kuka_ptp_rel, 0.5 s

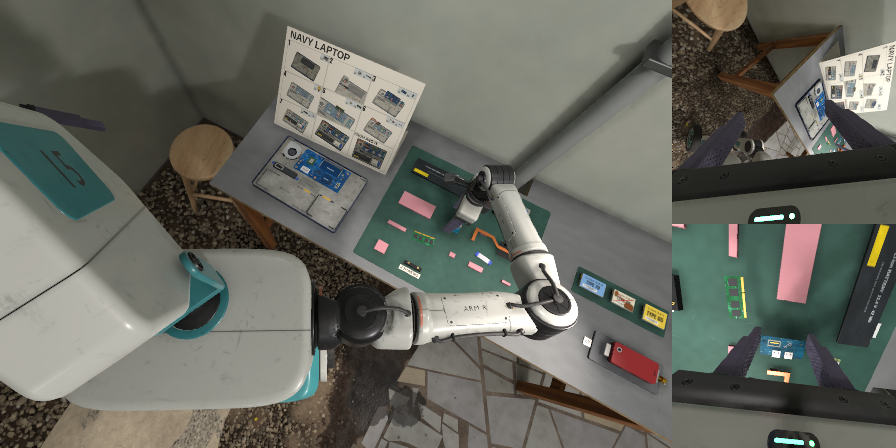R joints 85 92 -100 93 -91 74 -59, 347 -568 45, 1 0 -100, 87 -50 0, 71. L joints 33 86 -18 98 122 -80 46, 445 368 262, 29 -60 -74, 47 -59 66, 128. Torso joints 386. Base. Camera 22 -188 940, 32 -3 -95, -2 -100 3

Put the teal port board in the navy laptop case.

R: PTP_REL {A1 -0.43, A2 -8.31, A3 4.14, A4 9.88, A5 -2.45, A6 4.46, A7 19.30}
R: GRIP(62.1)
L: PTP_REL {A1 -0.03, A2 0.08, A3 0.01, A4 0.08, A5 0.06, A6 0.06, A7 0.01}
